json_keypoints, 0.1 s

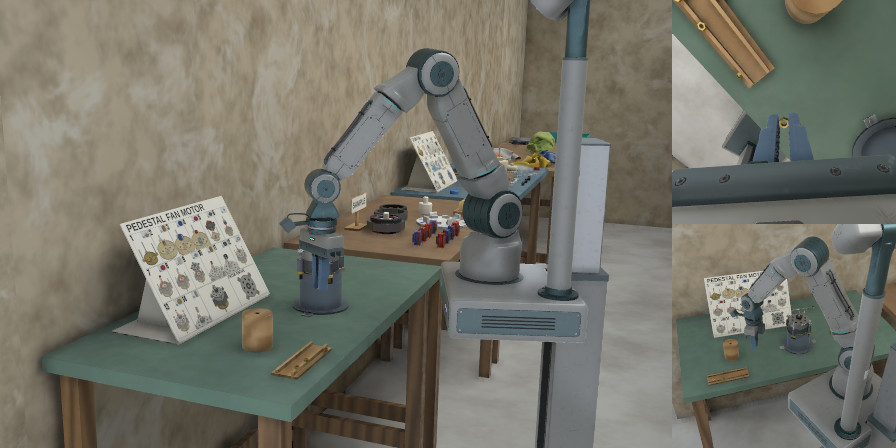R 460 183 957, 1 1 -100, 64 -77 0, 10. Base. Camera 305 1854 1450, 7 -98 -21, -100 -7 1
{"arm": {"points": [458.6, 182.8, 1077.1, 450.6, 194.8, 957.0, 469.7, 172.1, 957.2]}, "base": [0.0, 0.0, 0.000]}

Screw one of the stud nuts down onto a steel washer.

{"arm": {"points": [458.6, 135.2, 1098.0, 446.8, 141.3, 977.9, 472.6, 129.4, 978.1]}}
